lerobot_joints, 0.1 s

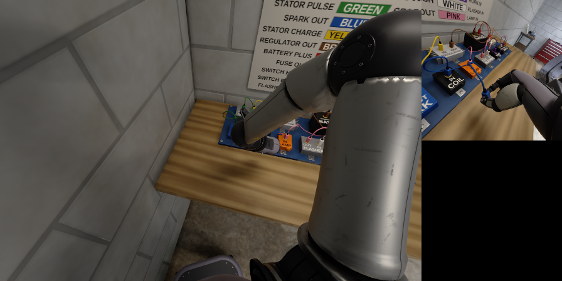R joints 144 16 5 123 93 57 9, 434 -295 114, 39 -14 -91, -37 -93 -1, 4, tips 13 27 104, 13 49 106, 6 38 55, -9 35 50. Torso joints 800. Base. Head -14 52. Camera 124 -20 616, 60 -15 -78, -25 -97 0
{"j1.pos": 143.9, "j2.pos": 16.2, "j3.pos": 5.0, "j4.pos": 122.7, "j5.pos": 92.8, "j6.pos": 56.9, "j7.pos": 8.6, "grip.pos": 5, "thumb_x.pos": 13.0, "thumb_y.pos": 26.8, "thumb_z.pos": 104.3, "index_x.pos": 13.2, "index_y.pos": 49.3, "index_z.pos": 105.6, "middle_x.pos": 5.6, "middle_y.pos": 37.6, "middle_z.pos": 55.4, "ring_x.pos": -8.5, "ring_y.pos": 34.8, "ring_z.pos": 50.0, "t1.pos": 799.6, "forward.pos": 0.0, "left.pos": 0.0, "turn_left.pos": 0.0, "pan.pos": -14.2, "tilt.pos": 51.5}

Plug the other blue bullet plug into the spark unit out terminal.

{"j1.pos": 136.9, "j2.pos": 8.0, "j3.pos": 7.6, "j4.pos": 115.8, "j5.pos": 87.6, "j6.pos": 59.5, "j7.pos": 28.6, "grip.pos": 0, "thumb_x.pos": 13.7, "thumb_y.pos": 33.1, "thumb_z.pos": 102.5, "index_x.pos": 14.2, "index_y.pos": 43.1, "index_z.pos": 103.6, "middle_x.pos": 5.5, "middle_y.pos": 37.5, "middle_z.pos": 55.2, "ring_x.pos": -8.5, "ring_y.pos": 34.8, "ring_z.pos": 49.9, "t1.pos": 799.5, "forward.pos": -0.1, "left.pos": -0.1, "turn_left.pos": 0.0, "pan.pos": -14.2, "tilt.pos": 51.5}
